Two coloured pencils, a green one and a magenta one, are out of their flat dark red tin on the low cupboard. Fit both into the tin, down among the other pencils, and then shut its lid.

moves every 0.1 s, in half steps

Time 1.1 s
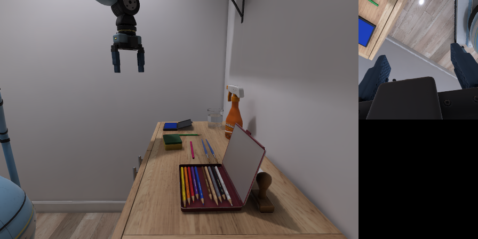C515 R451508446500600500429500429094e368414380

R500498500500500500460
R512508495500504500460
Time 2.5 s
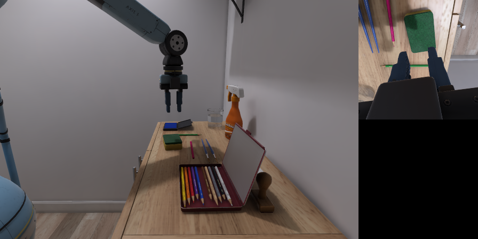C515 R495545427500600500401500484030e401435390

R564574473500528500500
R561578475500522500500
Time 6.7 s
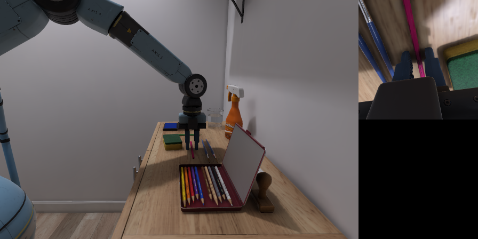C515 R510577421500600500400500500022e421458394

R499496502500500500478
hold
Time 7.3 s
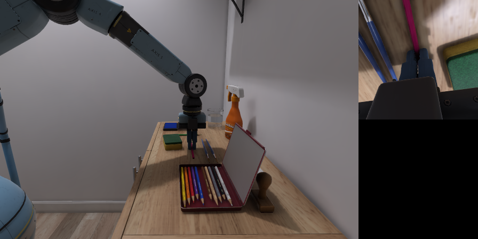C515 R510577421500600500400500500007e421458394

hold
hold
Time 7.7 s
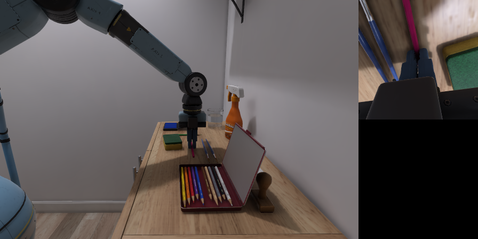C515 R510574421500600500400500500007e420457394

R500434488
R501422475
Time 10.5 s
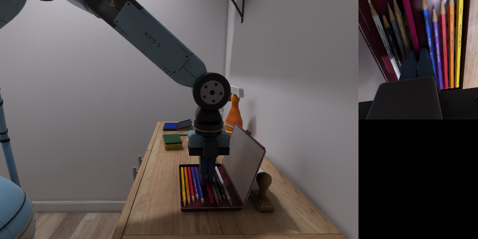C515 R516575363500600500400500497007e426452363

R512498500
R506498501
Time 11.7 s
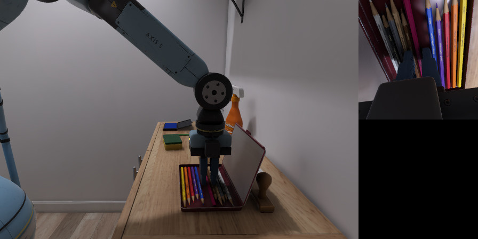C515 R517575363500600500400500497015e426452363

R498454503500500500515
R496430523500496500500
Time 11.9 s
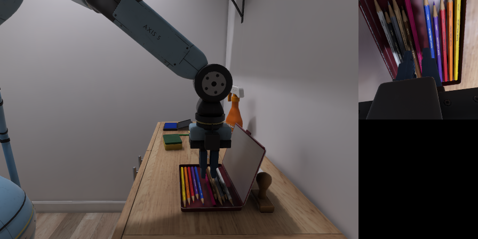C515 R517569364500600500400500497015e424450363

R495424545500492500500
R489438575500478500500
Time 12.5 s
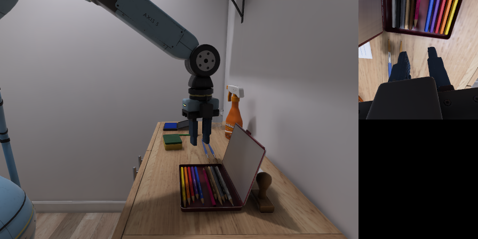C515 R513559390500600500408500462030e418445371

R488498585500454500500
R489498579500454500500
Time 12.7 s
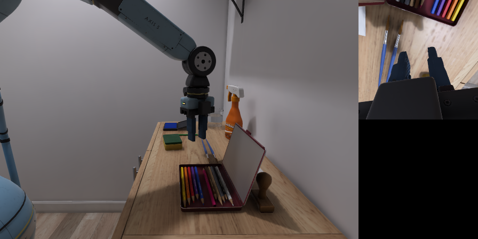C515 R512559399500600500416500446030e418445374

R489498579500454500500
R489498579500454500500
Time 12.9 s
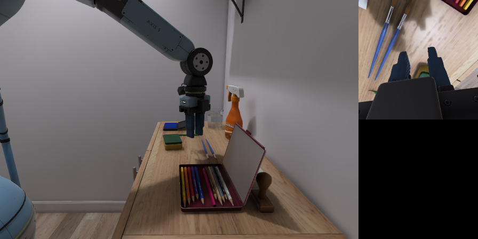C515 R511559408500600500426500432030e418446376

R488496576500454500500
R491496576500454500500
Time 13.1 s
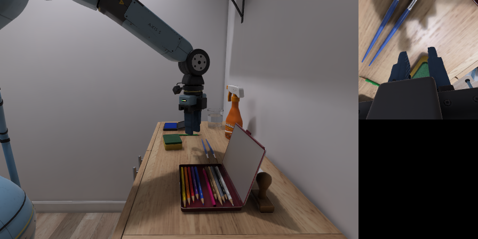C515 R510558416500600500439500421030e419447379

R489498579500452500500
R488500581500454500500
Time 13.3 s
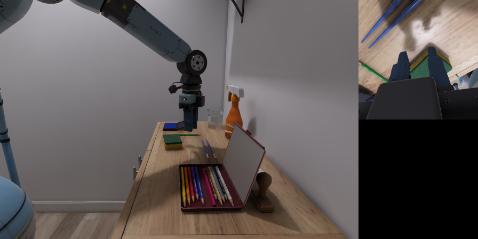C515 R509559424500600499454499411030e419449381

R490498582500454500500
R489500591502454501500
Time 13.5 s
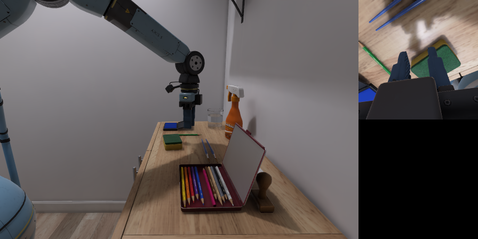C515 R508559433500600500470499405030e420451384

R486506596502454501500
R487518599501458498500
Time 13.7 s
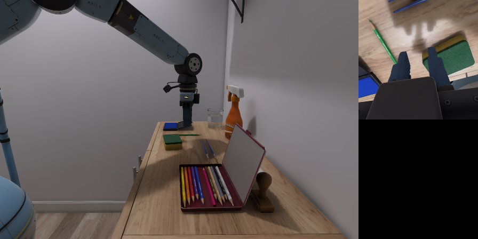C515 R506560444500600500487500401030e421454388

R486530596501464498500
R490536577500478500500
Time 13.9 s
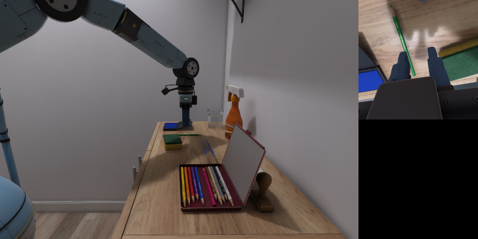C515 R505564453500600500499500400030e422459393

R492532553
R496518528
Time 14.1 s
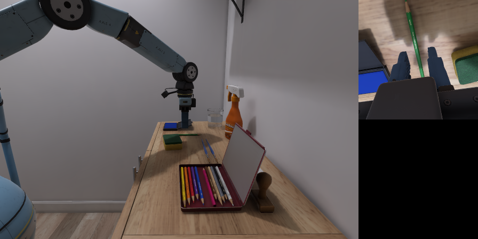C515 R504567458500600500500500400030e423463397

hold
hold
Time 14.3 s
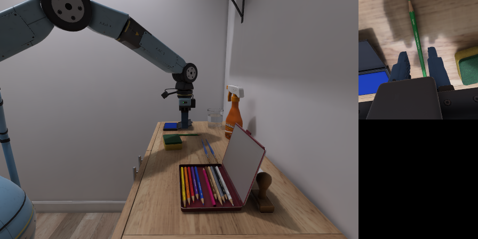C515 R504567459500600500500500400030e423464398

hold
R500512500500500500490
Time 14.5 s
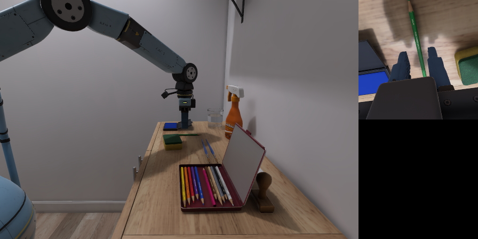C515 R504568459500600500500500400030e423464397

R500528500
R500538500
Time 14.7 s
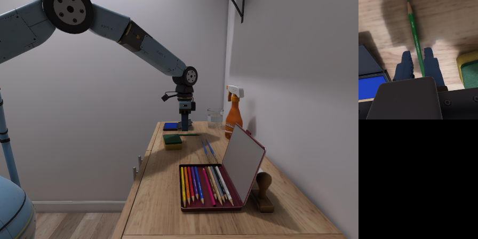C515 R504572458500600500500500400020e424465398

R502534501
R502524501
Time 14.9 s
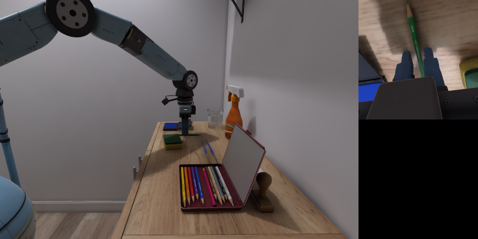C515 R505575459500600500500500400020e425467398

R500514500
R498506499
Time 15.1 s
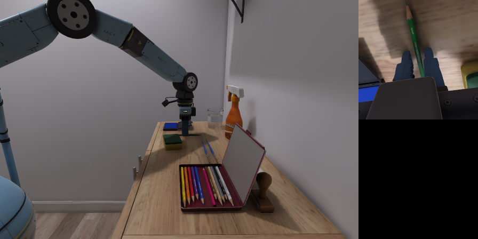C515 R505577459500600500500500400020e425468399

hold
hold
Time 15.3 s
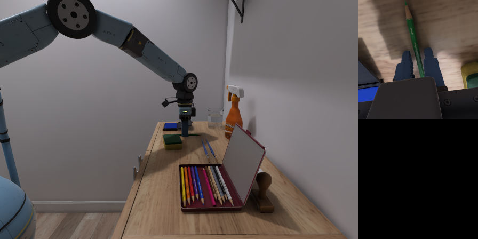C515 R505577458500600500500500400020e425468399

R499498502500500500480
hold
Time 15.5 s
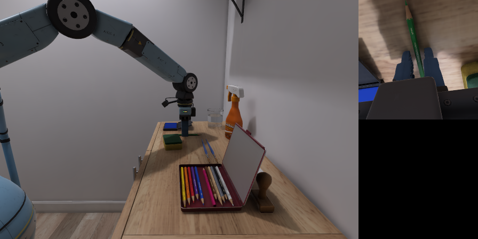C515 R505577459500600500500500400020e425468399

hold
hold
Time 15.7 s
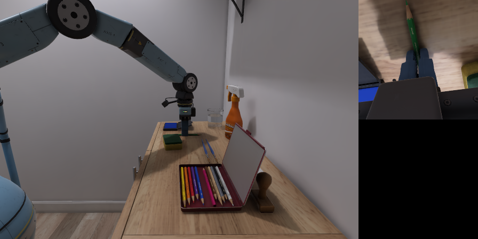C515 R504577459500600500500500400008e425468399

hold
hold
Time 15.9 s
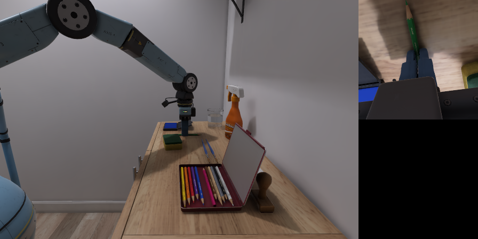C515 R504577459500600500500500400007e425468399

hold
hold
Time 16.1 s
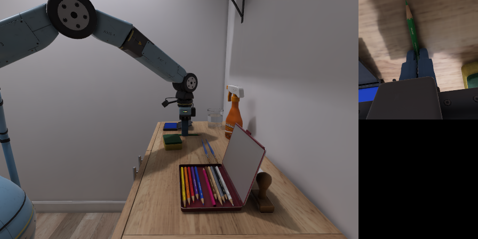C515 R505577459500600500500500400007e425468399

R500478500
R499456497500502500500
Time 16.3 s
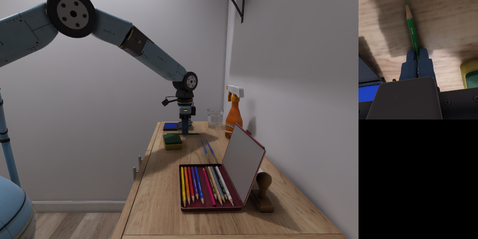C515 R505574458500600500500500400007e425468399

R501432487500508500500
R502422469500516500500
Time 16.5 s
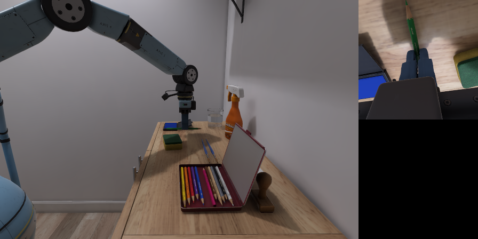C515 R505567456500600500496500400007e423464397

R503430444500530500500
R503452423500540500500
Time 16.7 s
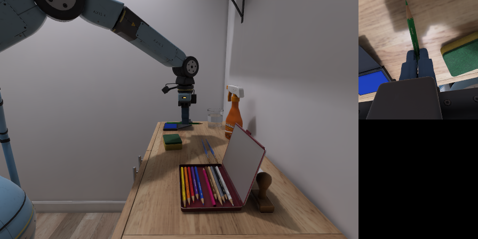C515 R505560450500600500483500401007e421458394

R505476415500544500500
R506490418500544500500
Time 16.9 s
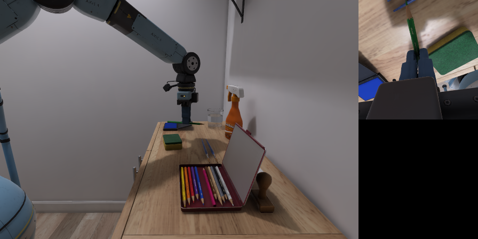C515 R506559440500600500467501406007e419453390

R505498424499544502500
R505496427499544502500
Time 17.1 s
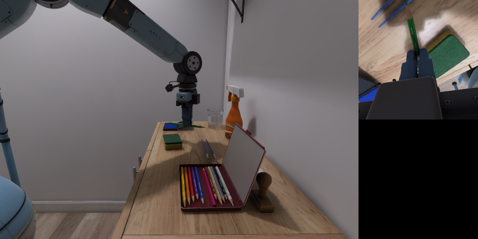C515 R506559432500600500452500412007e418451387

R504498429500544500500
R503496430498544499500
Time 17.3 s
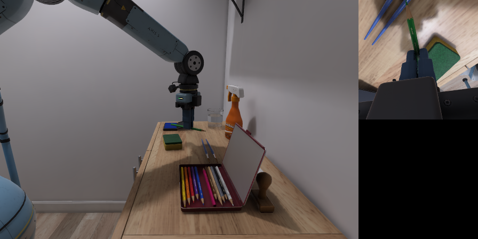C515 R507559425500600500438500421007e418449384

R502498432498544499500
R504500433500544500500
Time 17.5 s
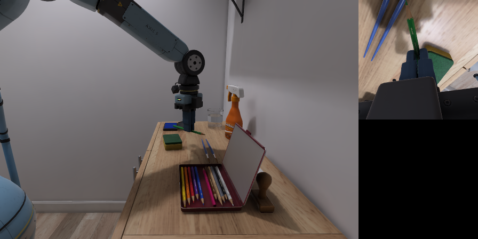C515 R507559417500600500426500433007e417447383

R505496431500544500500
R503496430500544500500
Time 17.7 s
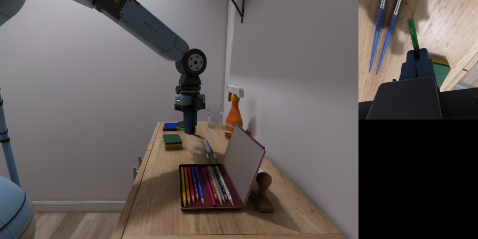C515 R508559410500600500416500446007e416445380

R504498429500544500500
R504498426500544500500
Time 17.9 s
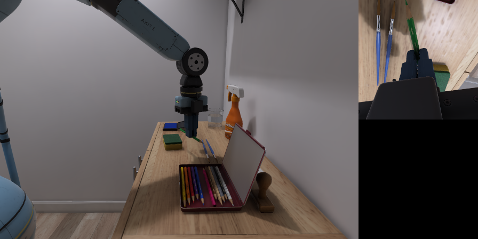C515 R508559402500600500408500460007e416444378

R505496420500544500500
R504496412500544500500
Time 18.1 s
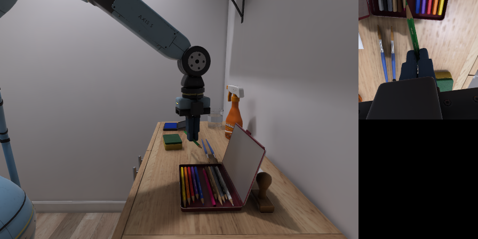C515 R509559393500600500403500476007e415443376

R507500405499542502500
R507504400499536502500
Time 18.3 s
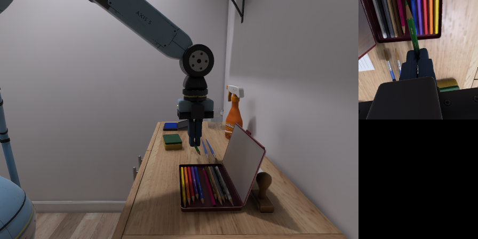C515 R510559383500600500400500491007e415442373

R505516399498522499500
R504524405
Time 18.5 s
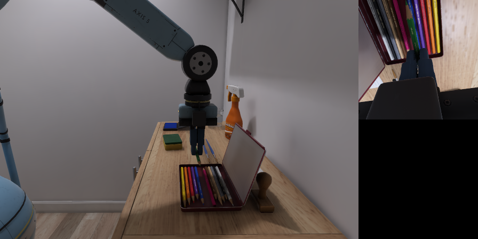C515 R510561372500600500400500498007e416442369

R504526426
R502524448
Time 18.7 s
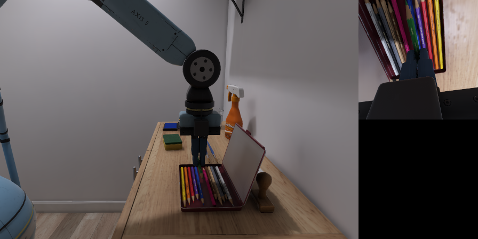C515 R511564365500600500400500497007e418443365

R502514473
R501502491500500500500
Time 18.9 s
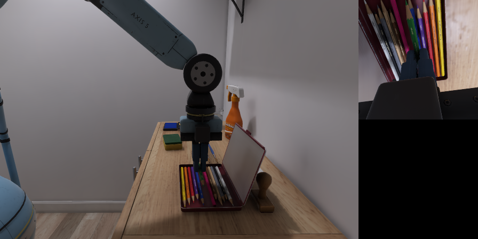C515 R511566362500600500400500497007e419444363

hold
hold
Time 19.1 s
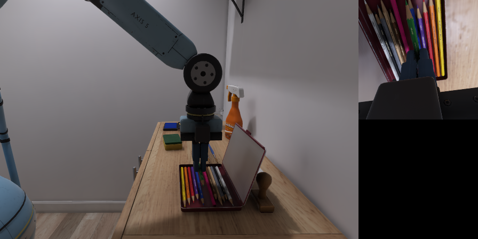C515 R511566362500600500400500497007e419444363

R506512501
R512526503
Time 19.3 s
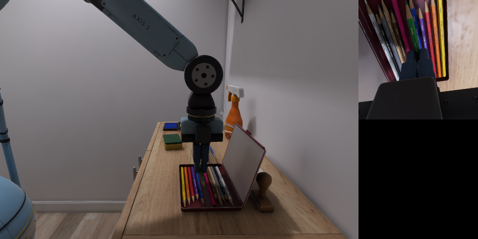C515 R512568362500600500400500497007e420445363

R511536502
R509532501
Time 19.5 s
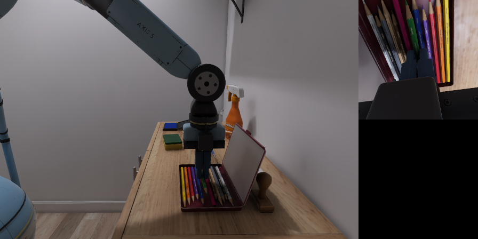C515 R513572362500600500400500497007e422448364

R504524500
R502516501500500500510
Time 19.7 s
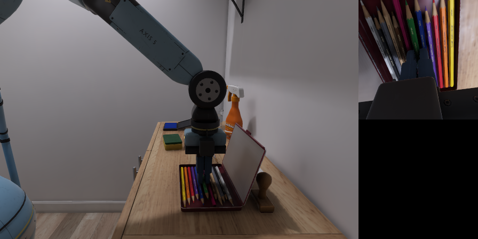C515 R514574362500600500400500497007e424450364

R500506500500500500508
R500500500
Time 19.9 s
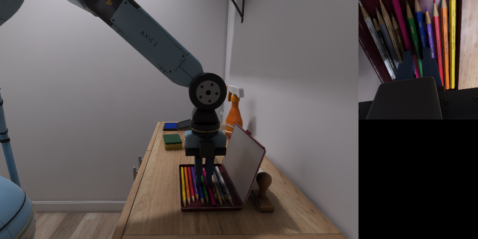C515 R514575362500600500400500497015e424450364

hold
hold
hold
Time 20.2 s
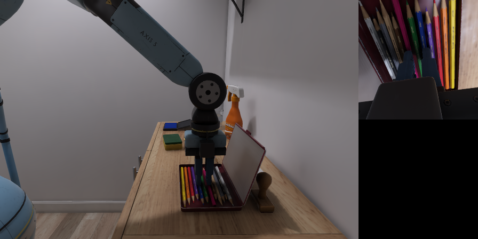C515 R514575362500600500400500497015e424450364

R500472500
R502446501500500500511
